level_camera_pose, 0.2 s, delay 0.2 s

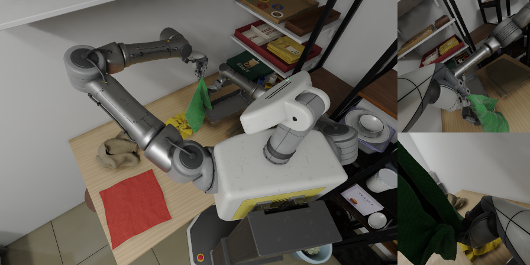R 25 912 796, -23 54 -81, -96 0 27, 0, tips 17 41 135, 25 56 136, 7 54 136, -11 53 131. L 15 665 769, 6 100 -8, -83 0 -56, 0, tips 18 -47 135, 28 -56 136, 6 -55 136, -11 -52 131. Base. Camera 1087, 1 83 56, 100 -2 0
R506728449477554419404500527000t500500500i500500500m500500500r500500500 L504666442506600492417500444000t500500500i500500500m500500500r500500500 B500500500

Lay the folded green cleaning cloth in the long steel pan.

R506728449477554419404500527001t501512497i498492498m499494498r500499500 Lt502484494i495512496m500506497
